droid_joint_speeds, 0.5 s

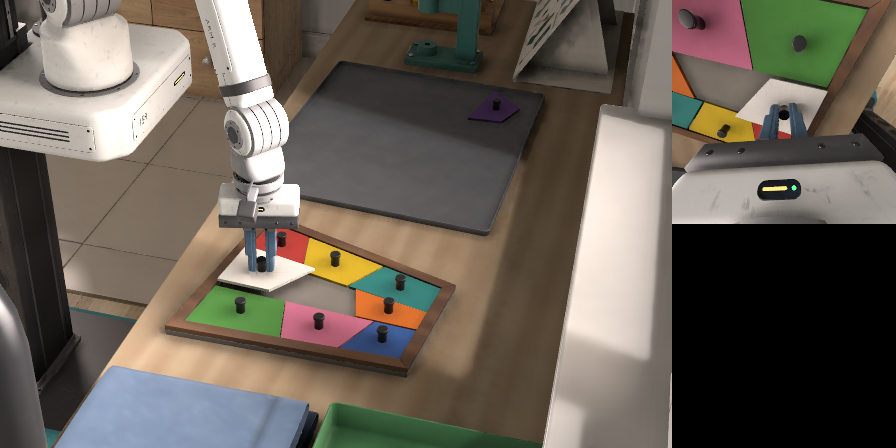R joints 35 42 113 1 25 39, 456 -280 43, 0 0 -100, -97 -25 -1, 14. Torso joints 542. Base. Camera 895 -1499 984, -21 80 -56, 96 27 1

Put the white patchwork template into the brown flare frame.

[0.00, 0.04, 0.00, 0.00, -0.04, 0.00, 1.00, 0.000, 0.000, 0.000, 0.000]
